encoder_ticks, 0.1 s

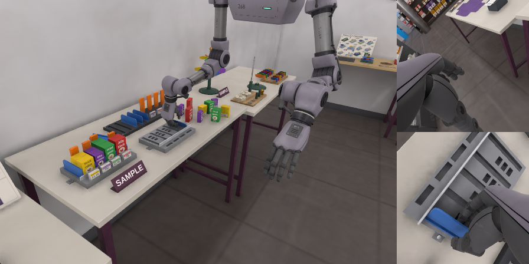R joints -10 -1 86 -5 -79 -9, 263 -281 53, -62 -15 -77, 76 9 -64, 19, tips 15 23 125, 21 57 125, 5 57 126, -11 40 66, -27 38 59. L joints 0 21 100 19 -62 4, 487 386 220, 0 0 -100, -100 0 0, 96, tips 15 12 123, 26 -105 124, 5 -106 125, -16 -106 122, -40 -102 103. Torso joints 740. Base. Camera 1128 608 660, -67 -57 -47, -66 75 4
1938,2032,3028,1987,1153,1950,19,15,23,125,21,57,125,5,57,126,-11,40,66,-27,38,59,2047,2288,3184,2264,1341,2094,96,15,12,123,26,-105,124,5,-106,125,-16,-106,122,-40,-102,103,740,0,0,2048

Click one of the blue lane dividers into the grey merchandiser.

1938,2032,3028,1987,1153,1950,9,15,29,124,21,52,125,5,51,126,-12,40,66,-27,38,59,2047,2289,3184,2264,1341,2093,96,15,12,123,26,-105,124,5,-106,125,-16,-106,122,-40,-102,103,740,0,0,2048
